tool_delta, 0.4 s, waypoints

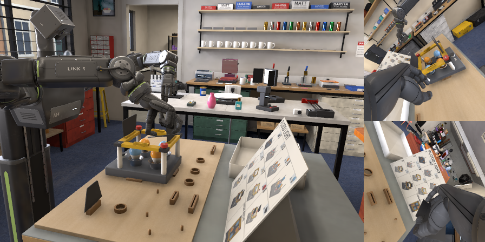R -39 228 693, 12 95 -28, 99 -8 12, 25, tips 14 13 91, 14 65 91, 5 38 53, -9 36 47, -18 35 43. L -70 227 1214, 0 100 0, -3 0 100, 13, tips 13 -27 104, 20 -52 105, 5 -53 104, -8 -34 55, -18 -33 49. Base. Camera 476, 1 26 97, 100 -3 0

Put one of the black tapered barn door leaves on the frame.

R523493474487463472485t501512496i502487496m500500500r500500500l501500501 L500500499500500499506t499504501i500497500m500497501r500500501l500500501 B500500500
